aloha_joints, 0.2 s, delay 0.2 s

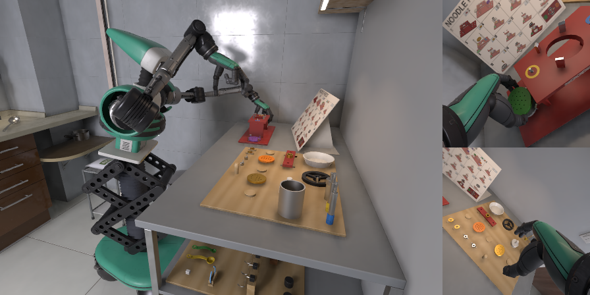R joints 121 63 -59 114 -95 103 -132, 470 -236 328, 6 0 -100, 100 1 6, 80, tips 15 -1 124, 24 93 126, 7 94 126, -10 40 66, -22 39 60. L joints 87 58 -60 59 90 -64 -26, 669 446 56, 1 -1 -100, -94 35 -1, 64, tips 15 -8 124, 24 -88 125, 6 -87 125, -10 -43 56, -22 -42 51. Torso joints 160. Base. Camera 488 -1123 447, -5 94 -35, 100 5 0
[1.515, 1.011, -1.050, 1.024, 1.573, -1.119, -0.448, 0.67, 0.015, -0.008, 0.124, 0.024, -0.088, 0.125, 0.006, -0.087, 0.125, -0.010, -0.043, 0.056, -0.022, -0.042, 0.051, 2.105, 1.096, -1.026, 1.992, -1.663, 1.805, -2.310, 0.83, 0.015, -0.001, 0.124, 0.024, 0.093, 0.126, 0.007, 0.094, 0.126, -0.010, 0.040, 0.066, -0.022, 0.039, 0.060, 0.160, 0.000, 0.000, 0.000]

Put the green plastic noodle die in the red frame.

[1.518, 0.998, -1.055, 1.008, 1.563, -1.128, -0.460, 0.52, 0.016, -0.023, 0.123, 0.023, -0.081, 0.125, 0.006, -0.079, 0.124, -0.010, -0.042, 0.056, -0.021, -0.041, 0.052, 2.105, 1.096, -1.026, 1.992, -1.663, 1.805, -2.311, 0.83, 0.015, -0.001, 0.124, 0.024, 0.093, 0.125, 0.007, 0.094, 0.126, -0.010, 0.040, 0.066, -0.022, 0.039, 0.060, 0.159, 0.000, 0.000, 0.000]
